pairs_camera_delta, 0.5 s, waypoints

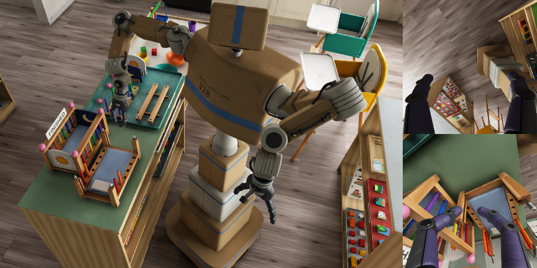R -404 -57 1680, -21 77 60, 72 54 -43, 26, tips 0 -22 146, 0 21 147. L 170 229 1108, -3 65 76, -72 -54 43, 126, tips 0 75 146, 0 -74 147. Base. Camera 1439, 4 -65 -76

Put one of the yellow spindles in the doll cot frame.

R: position x=-27 y=-133 z=+143 rotation rx=+2.8 ry=+2.3 rz=-1.3 grip=+1 thumb thumb_x=+0 thumb_y=+0 thumb_z=+0 index index_x=+0 index_y=+0 index_z=+0 | L: position x=+0 y=+0 z=+0 rotation rx=-0.1 ry=+0.0 rz=+0.0 | base forward=+0 left=+0 turn_left=+0.0
